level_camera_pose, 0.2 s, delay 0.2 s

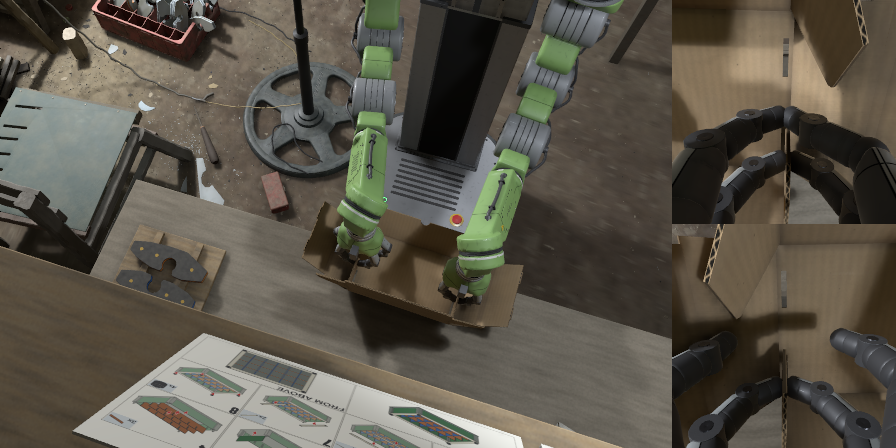R 32 1345 480, 0 100 -1, 94 0 -33, 65, tips 18 -40 147, 18 41 147, -18 7 143, -18 -7 143. L 245 1347 396, 0 100 -1, 94 0 -34, 0, tips 19 5 145, 18 -5 146, -18 -3 145, -18 9 145. Base. Camera 1400, -1 92 38, 100 2 0
R508836370500600499594500467065t500500500i500500500m500500500r500500500 L561837349500600499594500466000t500500500i500500500m500500500r500500500 B500500500

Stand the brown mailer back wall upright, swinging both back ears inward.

R508838370500600499594500467066m500488494r500512494 L561838350500600500594500466000t500498497i500507495m500508496r500493497
